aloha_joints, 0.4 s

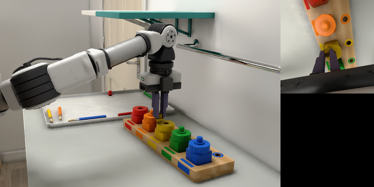R joints 69 108 -78 84 -72 104 -74, 730 -222 107, 0 1 -100, 100 6 0, 13. Torso joints 534. Base. Camera 355 -1025 402, 35 90 -26, 93 -36 1
[1.212, 1.891, -1.354, 1.468, -1.250, 1.809, -1.296, 0.12, 0.534, 0.000, 0.000, 0.000]

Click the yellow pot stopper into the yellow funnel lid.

[1.179, 1.891, -1.371, 1.389, -1.276, 1.812, -1.351, 0.06, 0.534, 0.000, 0.000, 0.000]
